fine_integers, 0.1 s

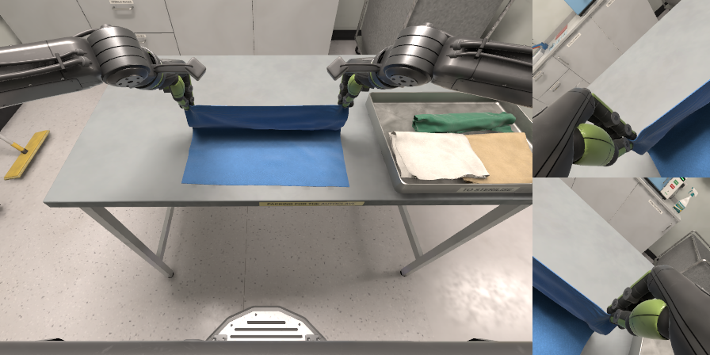R 570 -183 945, 13 0 -99, 99 11 12, 0, tips 18 48 124, 25 54 127, 6 45 123, -10 43 56, -22 42 51. L 571 184 940, 12 0 -99, -99 10 -12, 0, tips 16 -43 124, 25 -48 125, 6 -45 125, -10 -43 56, -22 -42 51. Base. Head 0 55. Camera 95 0 1328, 57 0 -82, 0 -100 0
56977,-18313,94453,20350,22672,1302,0,1770,4754,12428,2515,5386,12677,553,4465,12296,-975,4262,5588,-2202,4193,5109,57110,18370,94044,-20496,22665,-1245,0,1611,-4264,12445,2539,-4832,12513,603,-4532,12478,-1016,-4277,5564,-2199,-4205,5111,0,0,0,3,9607

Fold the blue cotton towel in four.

54914,-18331,93497,19765,22812,1621,0,1875,7530,11025,1926,3411,11820,523,3700,11707,-1066,4246,5587,-2170,4193,5111,55169,18455,93111,-19880,22803,-1502,54,1875,-7165,10989,1861,-3391,11832,440,-3301,11626,-1066,-4215,5597,-2152,-4157,5180,16,18,0,3,9605
